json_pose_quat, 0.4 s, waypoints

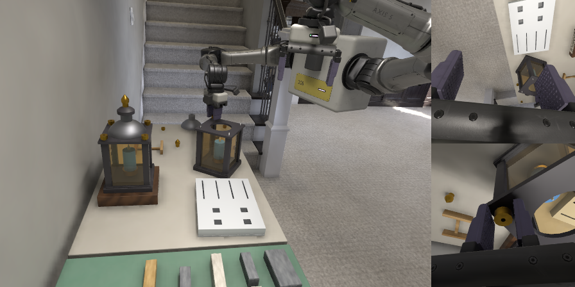R 460 -139 203, 0 0 -100, -27 96 0, 28. L 498 382 483, 0 0 -100, 77 -64 0, 94. Base. Camera 950 861 603, -41 -81 -43, -90 42 7
{"right": {"position": [0.460, -0.139, 0.203], "rotation": [0.001, 0.136, -0.991, 0.000], "gripper": 0.028}, "left": {"position": [0.498, 0.382, 0.483], "rotation": [0.000, -0.907, -0.422, 0.002], "gripper": 0.094}, "base": [0.000, 0.000, 0.000]}

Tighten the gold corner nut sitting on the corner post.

{"right": {"position": [0.460, -0.138, 0.203], "rotation": [0.001, 0.485, -0.875, 0.000], "gripper": 0.016}, "left": {"position": [0.498, 0.383, 0.483]}}
